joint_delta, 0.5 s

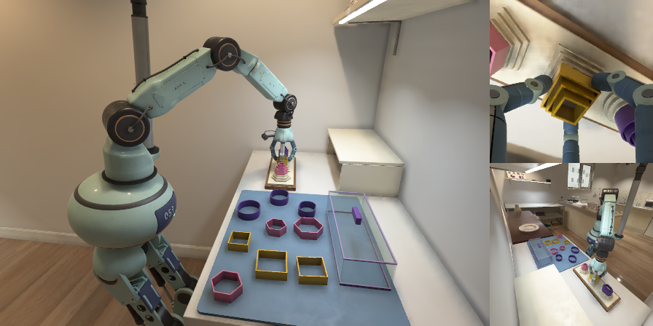R joints -42 50 76 -5 50 -44, 442 409 70, -1 0 -100, 2 100 0, 48, tips 0 -31 146, 30 15 146, -28 16 146. Torso joints 300. Base. Camera 476 -740 525, -16 91 -38, 99 17 -2

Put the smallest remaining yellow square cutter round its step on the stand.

R500500500500500500511t500493500i506504500m494503500 B500500500
